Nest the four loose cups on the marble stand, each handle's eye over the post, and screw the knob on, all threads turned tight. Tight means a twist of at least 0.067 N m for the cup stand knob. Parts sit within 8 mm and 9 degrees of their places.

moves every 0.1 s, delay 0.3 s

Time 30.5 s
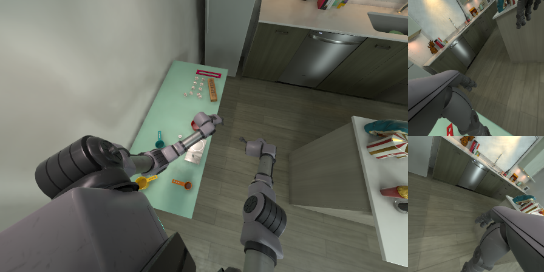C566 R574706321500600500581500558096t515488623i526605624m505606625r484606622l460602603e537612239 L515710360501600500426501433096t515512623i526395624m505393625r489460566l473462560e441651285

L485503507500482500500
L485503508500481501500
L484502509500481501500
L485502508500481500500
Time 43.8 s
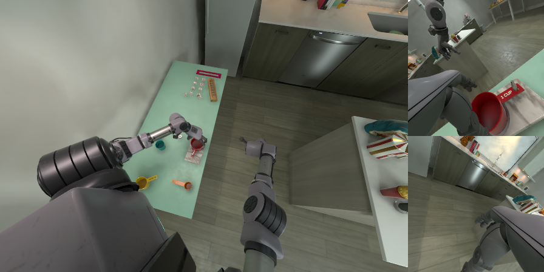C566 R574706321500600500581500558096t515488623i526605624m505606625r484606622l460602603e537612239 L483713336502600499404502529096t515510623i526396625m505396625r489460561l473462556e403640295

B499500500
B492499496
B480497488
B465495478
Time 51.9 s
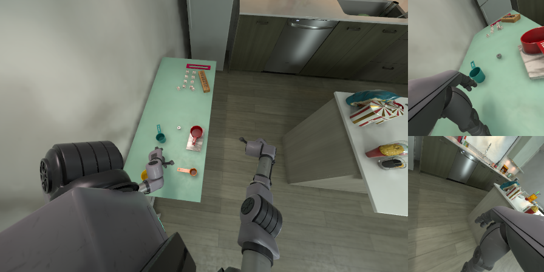C567 R575704322500600500580500560096t515488623i526605624m505606625r484606622l460602603e538613235 L430712304500600501541501409096t515513623i526394624m505393625r489460566l473463559e388627230

B539502576
B538502575
B536501572
B533501567
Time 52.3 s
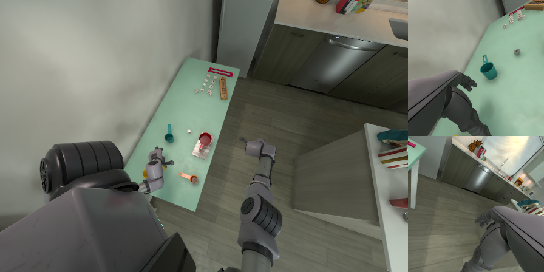C566 R578707326500600500577500564096t515488623i526605624m505606625r484606622l460602603e545616241 L434715302500600501545501411096t515513623i526394624m505393625r489460566l473463559e396630225

B529501558
B524500548
B519500537
B512500523
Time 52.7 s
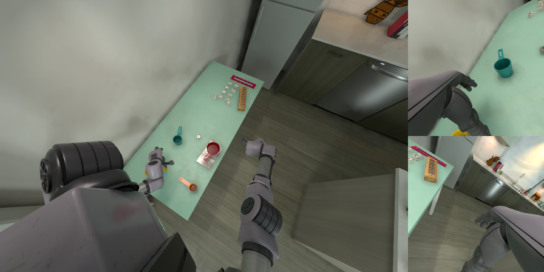C566 R578706325500600500580500560096t515488623i526605624m505606625r484606622l460602603e540615238 L433714307500600501541501409096t515513623i526394624m505393625r489460566l473463559e391629233

B505500511
hold
hold
hold
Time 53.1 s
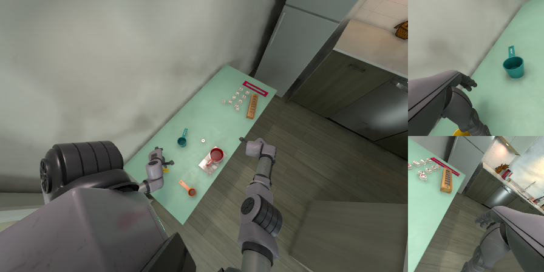C566 R579702322500600500580500560096t515488623i526605624m505606625r484606622l460602603e542611237 L435710305500600502541501409096t515513623i526394624m505393625r489460566l473463559e393626229

hold
hold
hold
R500496500e500496500 L500496500e500496500
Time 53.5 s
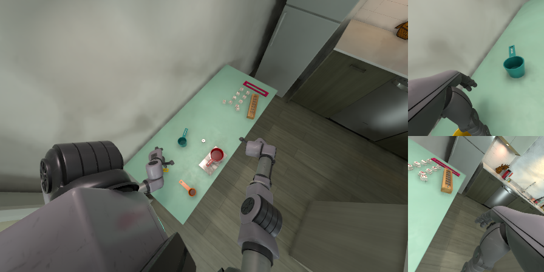C566 R580703321500600500580500560096t515488623i526605624m505606625r484606622l460602603e542612237 L435710304500600501540501408096t515513623i526394624m505393625r489460566l473463559e393626229

R500488500e500488500 L500488500e500488500
R500480500e501478501 L500480500e500481500
R500474500e509460507 L500475500e499476500
R500472500e513450511 L500473500e499476499
R500474500e509460508 L500475500e499478499
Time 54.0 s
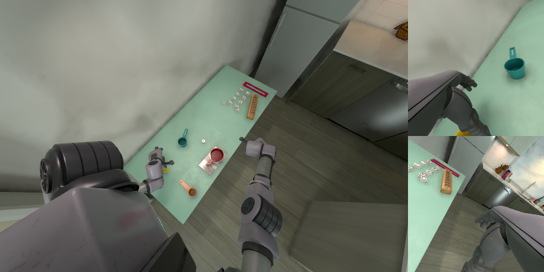C566 R580701321500600500580500560096t515488623i526605624m505606625r484606622l460602603e542611237 L435709304500600501540501408096t515513623i526394624m505393625r489460566l473463559e393625229

R499478499e503473503 L500478500e499479500
R499483499e497487497 L500483500e501480501
R500489500e485514487 L500489500e502484502
Re487518488
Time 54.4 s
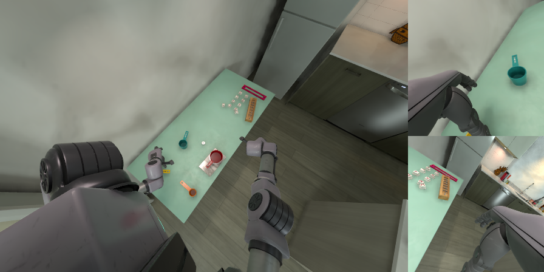C566 R582704325500600500580500560096t515488623i526605624m505606625r484606622l460602603e548606244 L437711309500600501540501409096t515513623i526394624m505393625r489460566l473463559e395628233

hold
hold
hold
hold
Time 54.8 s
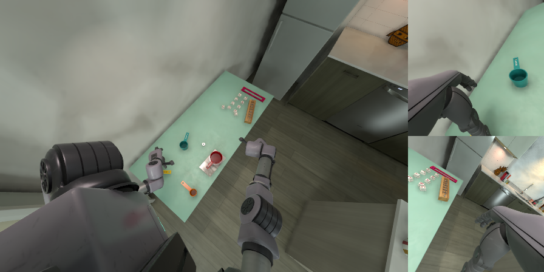C567 R577707317500600500580500559096t515488623i526605624m505606625r484606622l460602603e539616234 L432715302500600501540501408096t515513623i526394624m505393625r489460566l473463559e390630227

L491508492500496500500
L482517484500492500500
L475525478499490500500
L472529476499491500500
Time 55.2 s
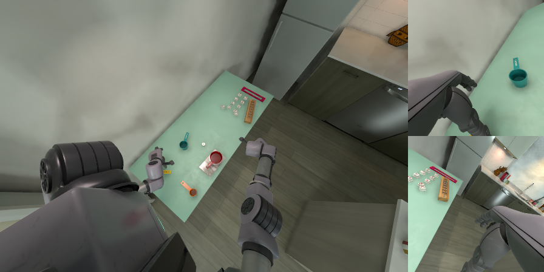C567 R577706318500600500581500559096t515488623i526605624m505606625r484606622l460602603e539615234 L431715301500600502542501409096t515513623i526394624m505393625r489460566l473463559e390629227

L471531475499492500500
L474530477500492500500
L480527482500493500500
L488522489499494500500
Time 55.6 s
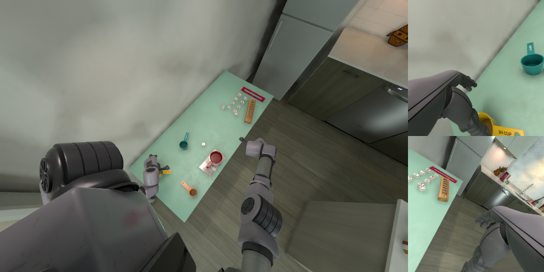C567 R577706318500600500581500559096t515488623i526605624m505606625r484606622l460602603e539615234 L419727291500600500553500415096t515513623i526394624m505393625r489460566l473463559e390628224

L494513495499496500500
hold
hold
hold
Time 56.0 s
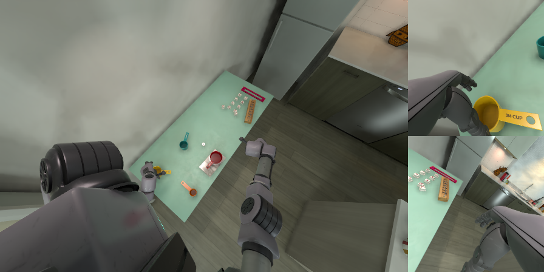C567 R577706318500600500581500559096t515488623i526605624m505606625r484606622l460602603e539615234 L413736286500600500561500421096t515513623i526394624m505393625r489460566l473463559e391629225

L500507501
L500514500
L501515500
L500512500
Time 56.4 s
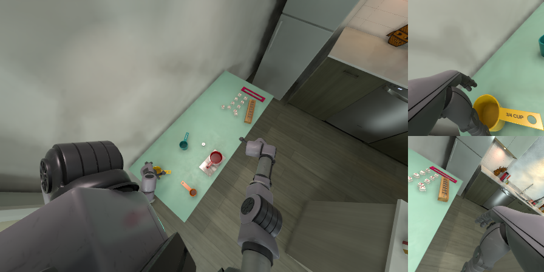C567 R577706318500600500581500559096t515488623i526605624m505606625r484606622l460602603e539615234 L413737286500600500561500421096t515513623i526394624m505393625r489460566l473463559e391629224

L500509501
L500506500
L500503500
L500501500
